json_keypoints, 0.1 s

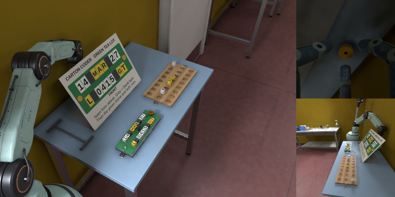R 353 -532 48, -3 0 -100, 98 21 -3, 44, tips 0 -30 146, 26 15 147, -26 15 146. Base. Camera -630 26 1049, 48 -52 -71, -74 -68 0
{"arm": {"points": [357.2, -532.1, 167.5, 322.2, -538.4, 48.5, 384.5, -525.2, 46.6], "thumb": [0.0, -29.8, 146.2], "index": [26.1, 14.6, 146.6], "middle": [-25.9, 14.8, 146.4]}, "base": [0.0, 0.0, 0.000]}

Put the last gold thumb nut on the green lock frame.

{"arm": {"points": [359.3, -541.0, 164.2, 324.8, -548.0, 45.2, 387.0, -534.8, 43.4], "thumb": [0.0, -29.2, 146.4], "index": [26.0, 14.3, 146.3], "middle": [-25.3, 15.2, 146.4]}, "base": [-0.2, 0.0, 0.000]}
